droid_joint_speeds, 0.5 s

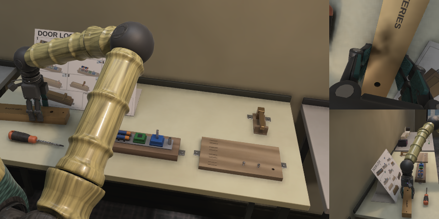R joints 118 5 62 98 -63 -64 -24, 653 186 33, 1 -1 -100, 97 22 1, 57. Torso joints 521. Base. Camera -261 -536 910, 76 19 -62, 28 -96 5

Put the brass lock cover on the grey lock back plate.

[0.12, 0.23, 0.01, 0.18, 0.03, -0.06, -0.05, 0.58, -0.003, 0.000, 0.000, 0.000]
